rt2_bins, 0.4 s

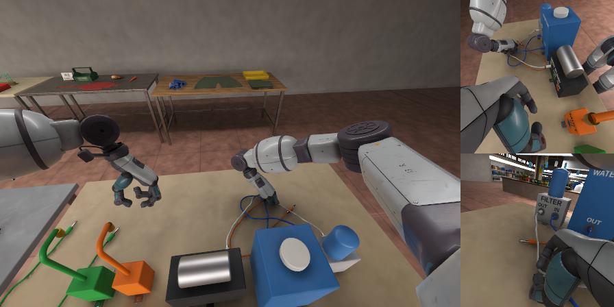R 577 -265 842, 5 -39 -92, -96 -28 7, 3, tips 24 41 133, 27 75 135, 8 54 93. L 448 257 1076, -40 32 -86, -14 90 41, 10, tips 24 -37 133, 26 -80 135, 9 -54 93. Base. Camera 124 -10 1548, 75 -9 -65, -11 -99 0

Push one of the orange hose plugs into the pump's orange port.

0 128 129 127 128 128 128 254 128 130 127 128 127 126 128 128 126 128 128 128 128 128 128 234 128 128 128 128 128 128 128 128 128 128 128 128
